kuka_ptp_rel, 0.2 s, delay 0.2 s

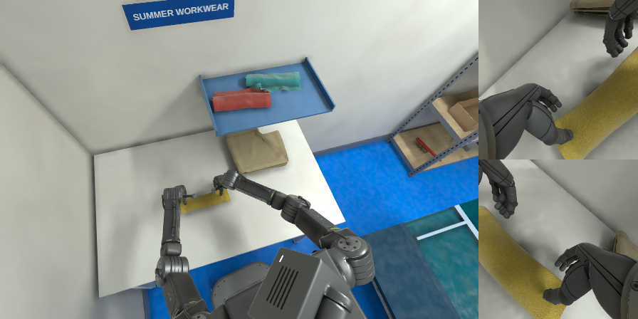R joints 41 8 -55 58 28 -59 44, 569 -24 47, -26 15 -95, 97 2 -26, 43, tips 13 11 104, 18 68 105, 4 67 105, -11 66 102, -24 66 93. L joints 37 12 -34 55 29 -61 9, 592 142 47, -26 -2 -96, -95 20 25, 43, tips 13 -11 105, 17 -67 105, 3 -66 105, -11 -65 102, -23 -68 92. Torso joints 870. Base. Camera 151 126 1214, 40 -24 -88, -42 -91 6

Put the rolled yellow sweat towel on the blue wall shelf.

R: PTP_REL {A1 0.03, A2 0.09, A3 -0.09, A4 -0.11, A5 -0.57, A6 1.34, A7 -0.25}
R: GRIP(42.3)
L: PTP_REL {A1 0.55, A2 -0.45, A3 -0.14, A4 -1.08, A5 -0.47, A6 0.89, A7 -0.08}
L: GRIP(43.1)
